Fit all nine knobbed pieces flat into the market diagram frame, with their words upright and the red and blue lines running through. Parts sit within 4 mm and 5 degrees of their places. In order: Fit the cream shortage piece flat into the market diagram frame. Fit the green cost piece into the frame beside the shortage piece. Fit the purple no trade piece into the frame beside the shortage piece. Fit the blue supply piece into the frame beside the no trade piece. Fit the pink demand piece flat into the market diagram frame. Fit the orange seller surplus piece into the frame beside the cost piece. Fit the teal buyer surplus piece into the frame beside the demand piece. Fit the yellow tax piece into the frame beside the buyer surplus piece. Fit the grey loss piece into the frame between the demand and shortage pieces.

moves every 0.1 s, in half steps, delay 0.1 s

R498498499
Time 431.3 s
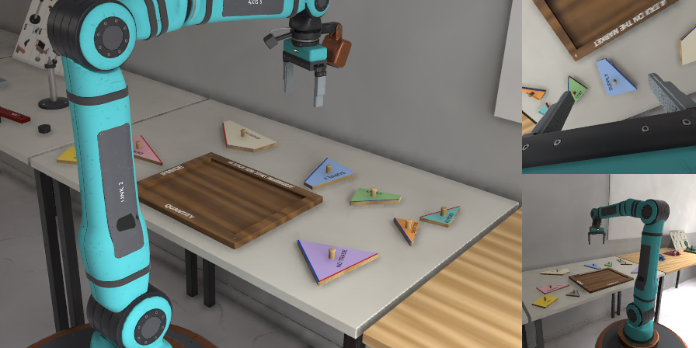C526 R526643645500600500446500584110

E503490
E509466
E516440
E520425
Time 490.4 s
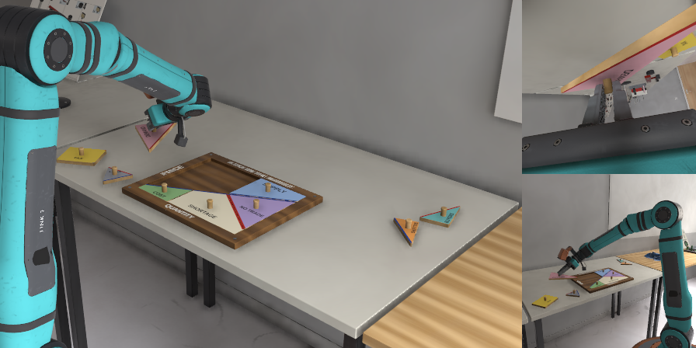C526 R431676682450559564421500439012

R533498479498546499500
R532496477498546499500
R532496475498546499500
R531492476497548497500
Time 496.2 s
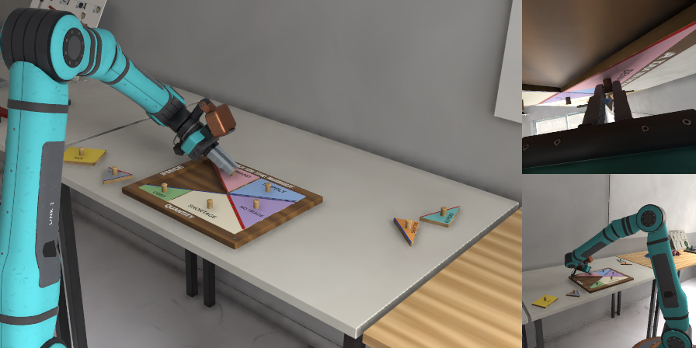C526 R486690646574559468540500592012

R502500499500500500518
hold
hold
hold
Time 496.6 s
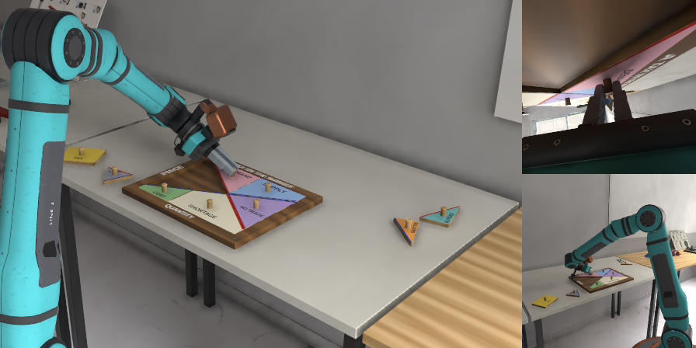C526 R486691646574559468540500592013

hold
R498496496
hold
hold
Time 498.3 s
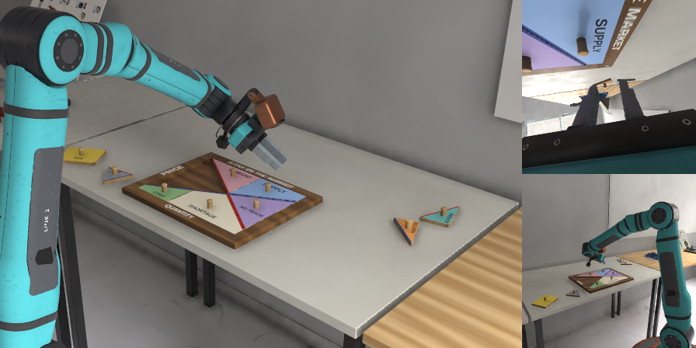C526 R517678627575560471537500593030

R609498432499494498500
R607496432
R609496430502496499500
R607496432502496499500
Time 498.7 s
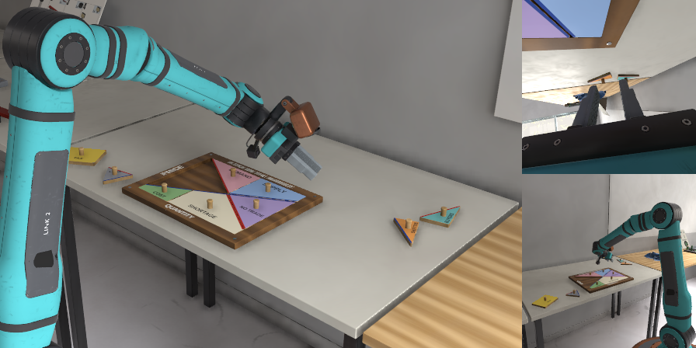C526 R536678616575560472534500594030

R607498432502494499500
R607500431
R608502432499496498500
R606506433499496498500
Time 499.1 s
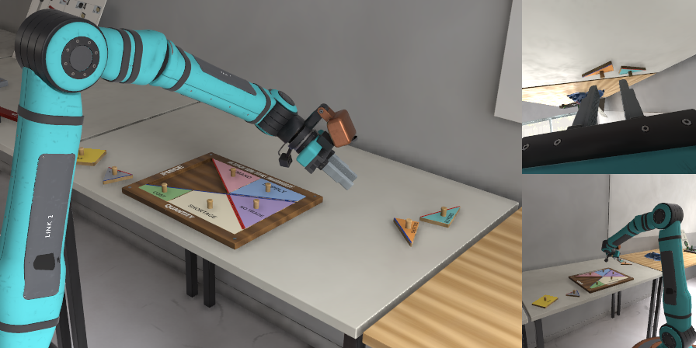C526 R556678604576560475531500595030

R596508439499496498500
R584512446500496500500
R563516460
R546516471
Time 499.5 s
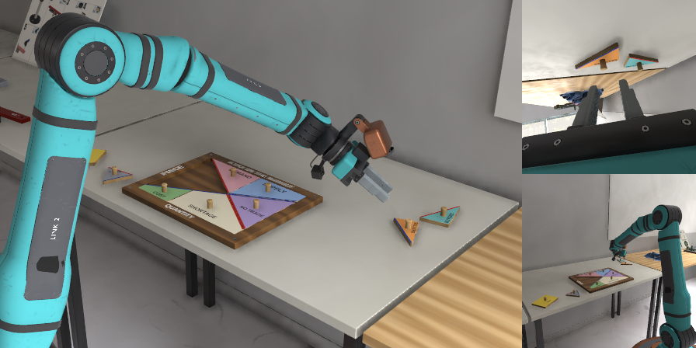C526 R573679593577560476529500596030

R526514484499498498500
R514510490
R505506494
hold
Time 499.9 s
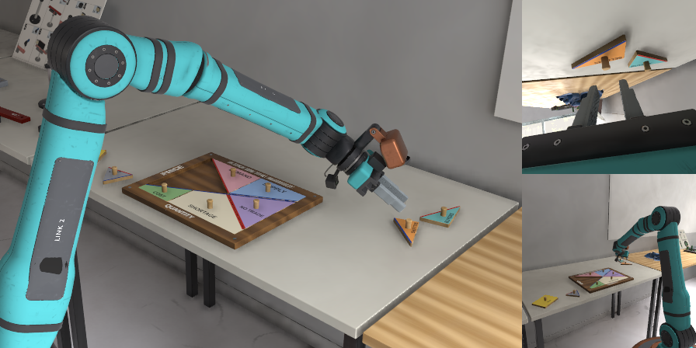C526 R580682589577560477528500596030

hold
hold
R510512497
R521526494
R523538493
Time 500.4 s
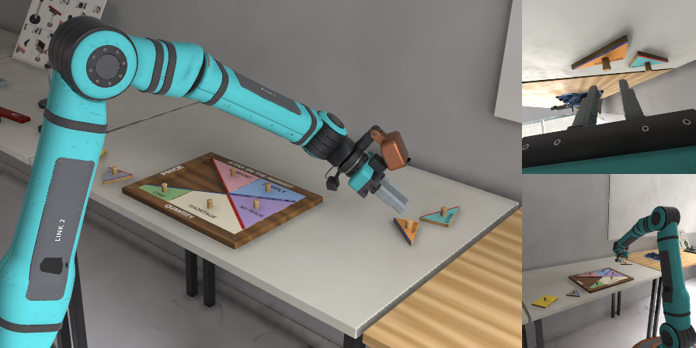C526 R580683589577560477528500596030

R515540494
R505532496
R501522498
R499510498
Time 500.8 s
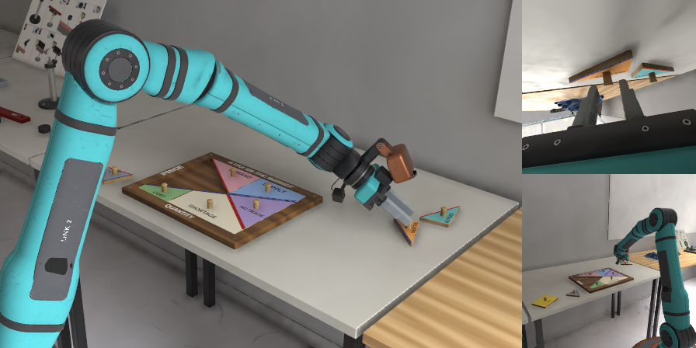C526 R584690588577560477528500596030

hold
R498500499
hold
R498498501502500499470
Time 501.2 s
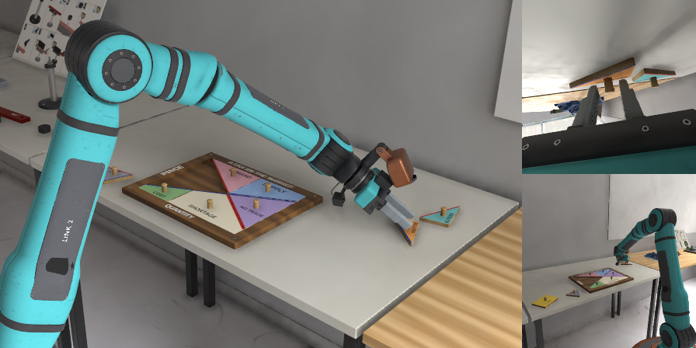C526 R584692588577560477528500596030

hold
R499498498
R499498498
R498488499
R494470500
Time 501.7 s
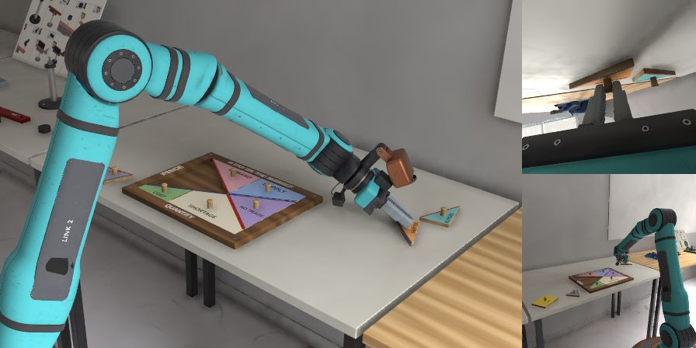C526 R584692588577560478528500596012

R483446505500496500500
R464426513500492500500
R440424521500484500500
R413436530500478500500
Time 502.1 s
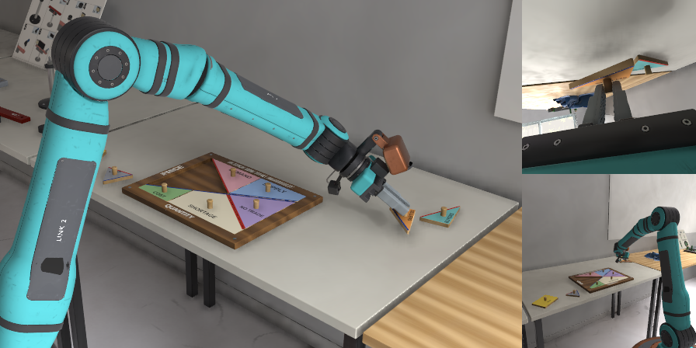C526 R580683589578560480525500597012

R392458537500474502500
R382478541500470502500
R375490543500468502500
R374498543500468502500
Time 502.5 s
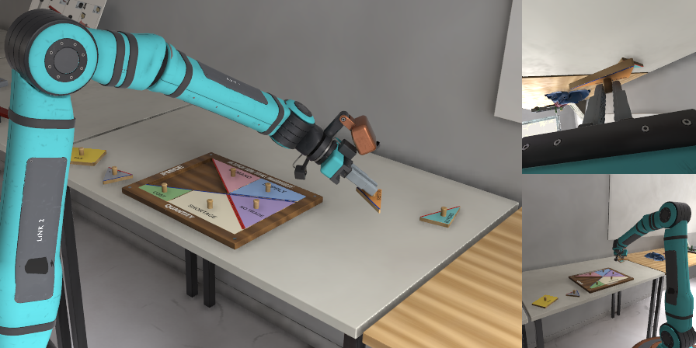C526 R561676596580560492509500600012

R373498543500468502500
R375500545500468502500
R375498545500468502500
R374498545502468504500
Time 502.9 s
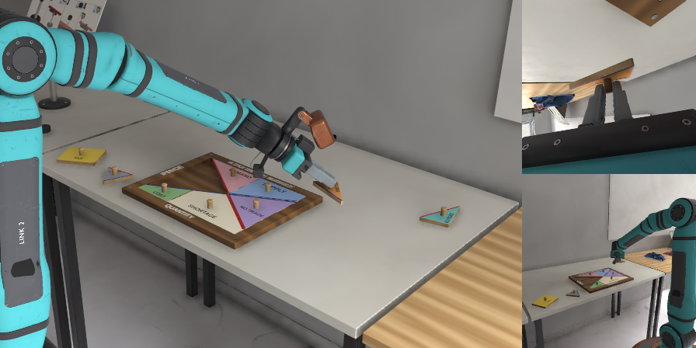C526 R539676604580560508490500600012

R372498543501468504500
R371500543501468504500
R371500545500468502500
R373498546499468502500
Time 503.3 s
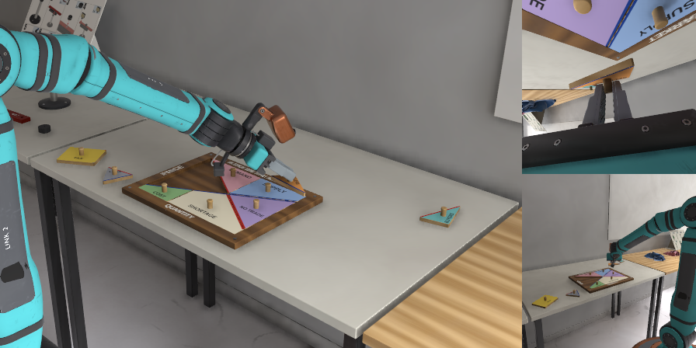C526 R517676612576561523471500596012

R372498545499466502500
R372498544501466503500
R372500544501466503500
R370500545501468503500
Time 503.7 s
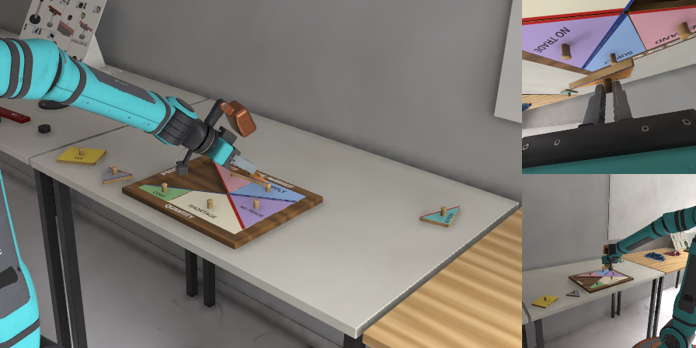C526 R494676619570561537453500588012

R371500547499468502500
R370498546499466502500
R372502545501466503500
R370506544503466500500
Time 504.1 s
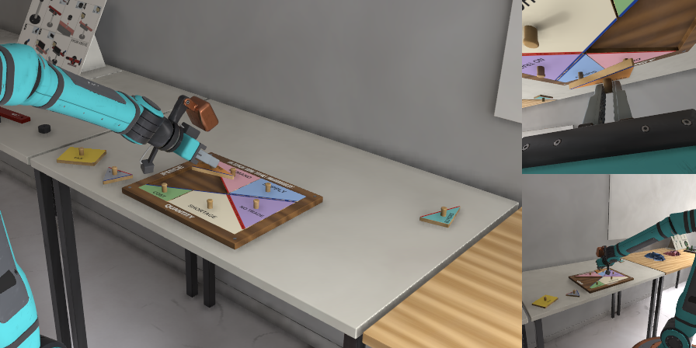C526 R472676628561562549437501578012

R382520539504470498500
R401536533504474498500
R429546524504482499500
R455546516503488500500
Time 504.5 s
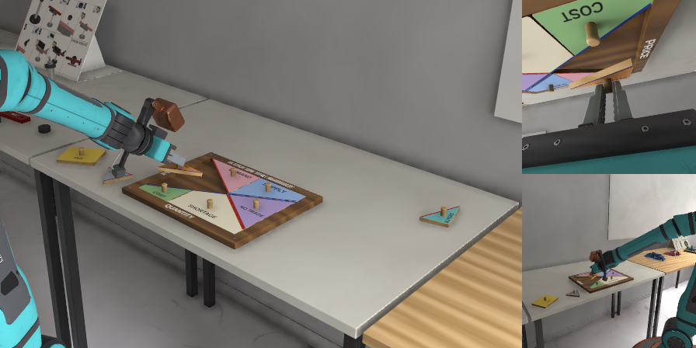C526 R452680634553560560425500566012

R475536508
R488526502
R494512499500498500500
R497504500
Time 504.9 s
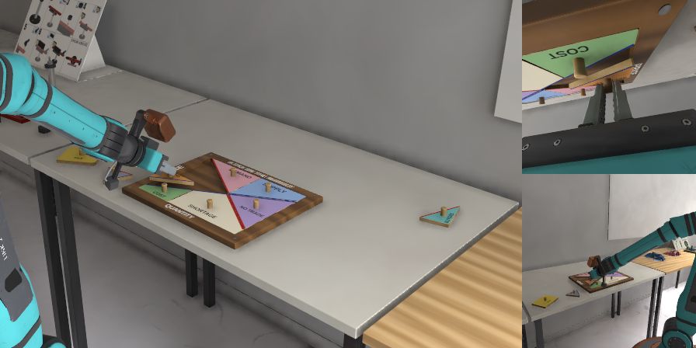C526 R448686636550560562422500563012

hold
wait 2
R500500497
R499502498
R499506498
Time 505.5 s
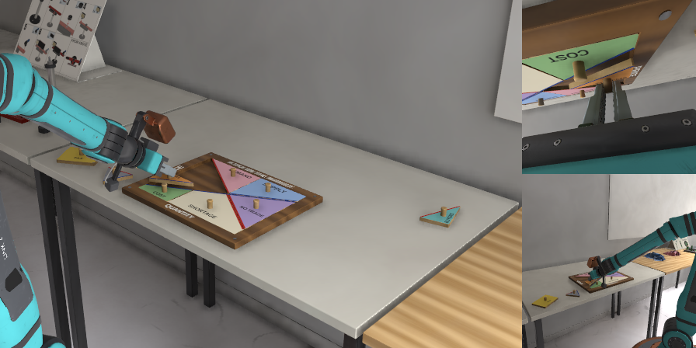C526 R448687636550560563422500563012

R499508498
R499510498
R495510497
R492510496
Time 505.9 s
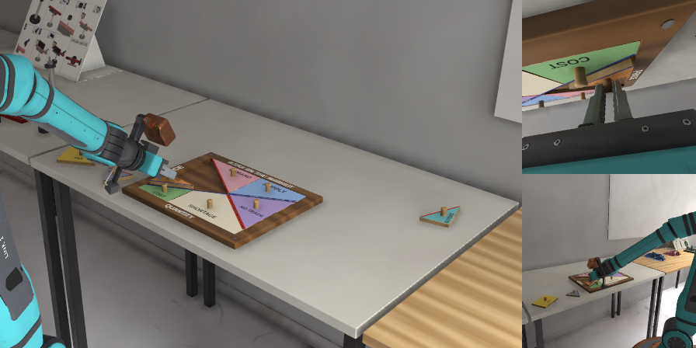C526 R448689636550560563422500563012

R492506496
R492504496
R493504498
R496502498500500500518
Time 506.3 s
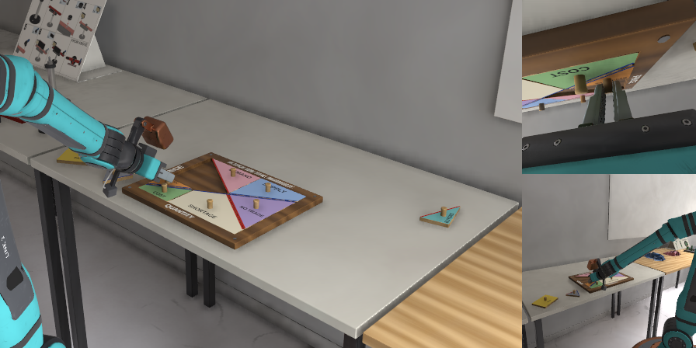C526 R447690635550560562422500563012

R497502500
hold
hold
hold
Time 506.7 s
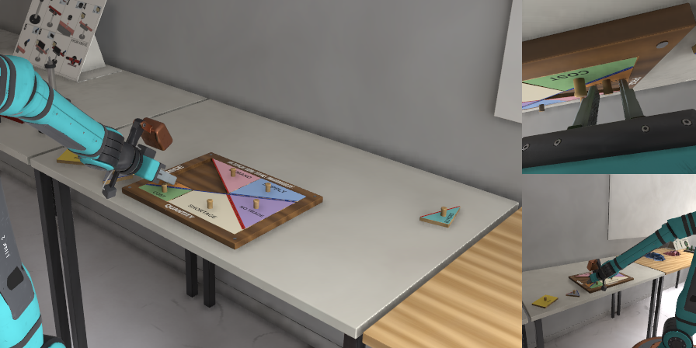C526 R446691636550560562422500563030

hold
R503480497
R507462497
R525442493500498500500
R540438489498496501500
R551446487495496504500
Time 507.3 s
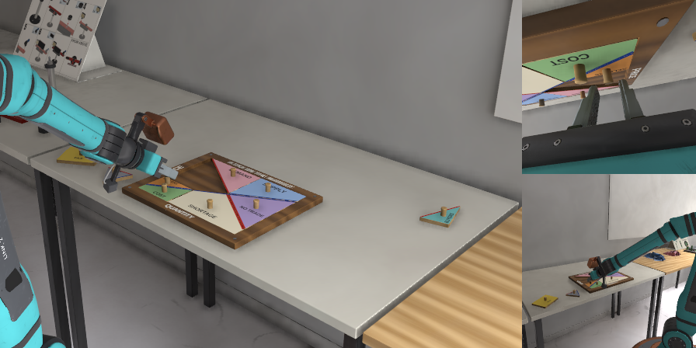C526 R448686635550560562422500562030

R554458488494496505500
R554472488492496506500
R551482488492496506500
R555490486490496507500
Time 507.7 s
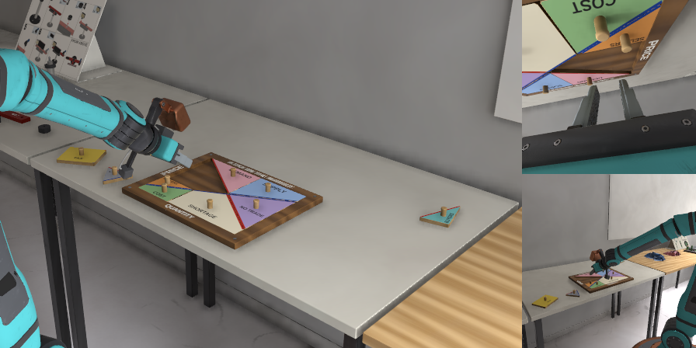C526 R457679633546564562420500560030

R559494486490496507500
R570498483492496506500
R580498481492496503500
R588498479496494501500
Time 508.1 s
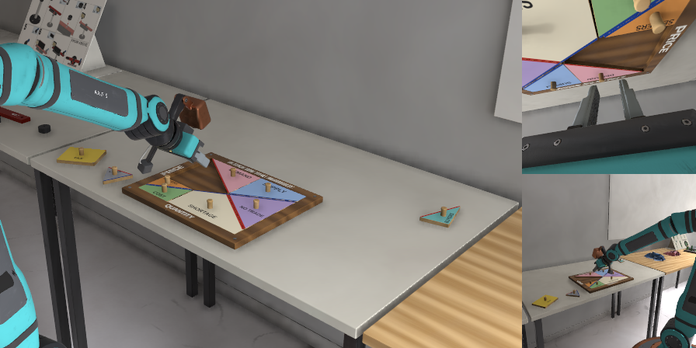C526 R468678631542569559419499558030

R591496477497494500500
R593496477502494499500
R595498477503494498500
R594498476507494496500
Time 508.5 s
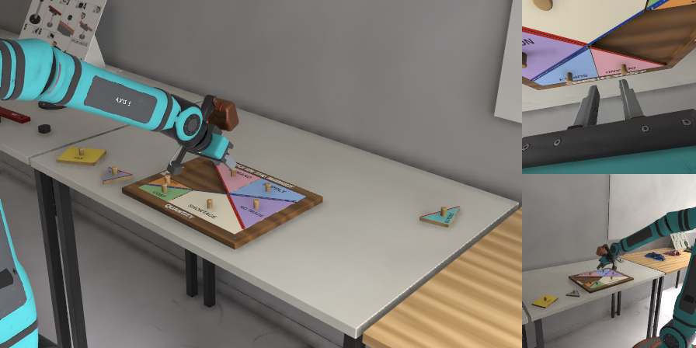C526 R484678628539571559417500555030

R595498477506494494500
R598496476507494493500
R606498474507494493500
R616498472510492494500
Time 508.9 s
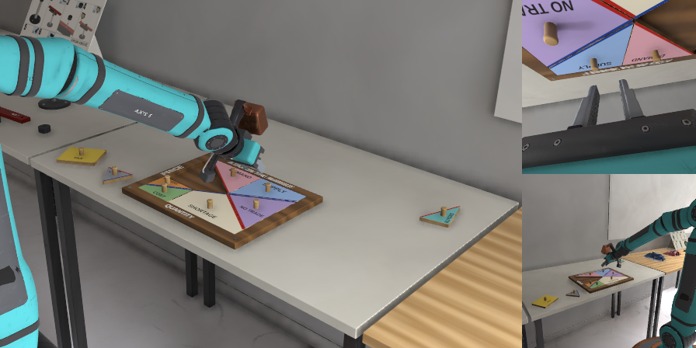C526 R501678624538568563415500552030

R624498470510492494500
R630496469510492494500
R631496468508492493500
R631496468506490494500
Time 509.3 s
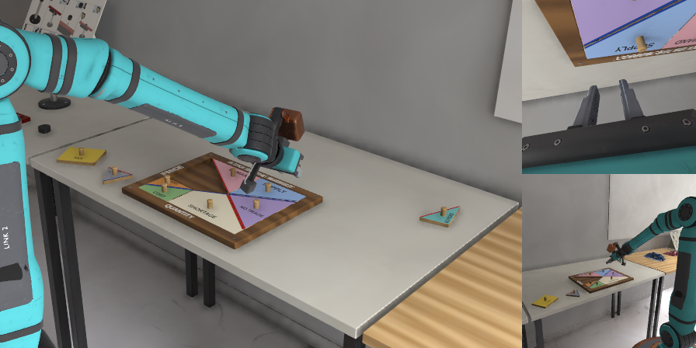C526 R522678619537562569412499548030

R630498468504490495500
R631498470504492498500
R631498468504492498500
R632496470504492498500
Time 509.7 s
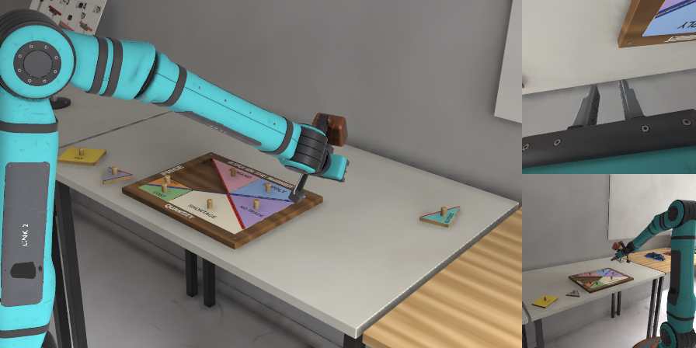C526 R546678613534559573409500542030

R631496470504492498500
R629498471502492499500
R628500470501492497500
R630502470501492497500
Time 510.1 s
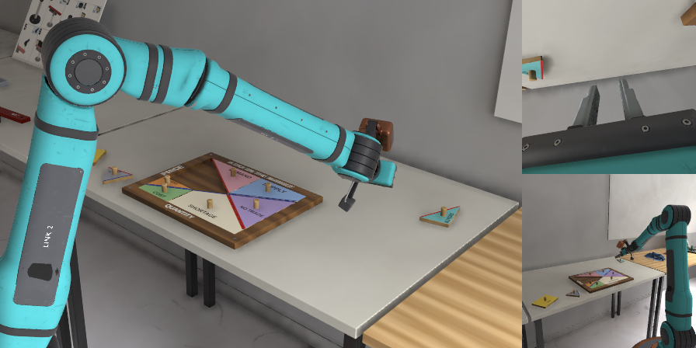C526 R569678608530558576407499537030

R628504470501492497500
R616508472500492500500
R600510477500494500500
R575514483502496499500
